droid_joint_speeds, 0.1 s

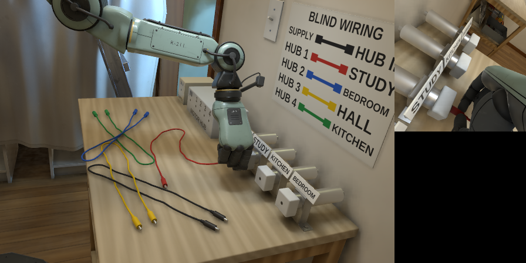R joints 15 37 44 -23 -76 85, 688 -220 879, 5 24 -97, -7 -97 -25, 0, tips 22 43 128, 25 66 130, 8 52 79, -14 49 71. Torso joints 807. Base. Camera 314 -866 1315, 35 83 -44, 94 -34 11

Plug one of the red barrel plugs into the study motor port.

[-0.01, 0.02, 0.00, 0.00, -0.02, 0.00, 1.00, 0.000, 0.000, 0.000, 0.000, 0.000, 0.000, 0.000, 0.000, 0.000, 0.000, 0.004, -0.010, 0.000, 0.000, 0.000, 0.00]
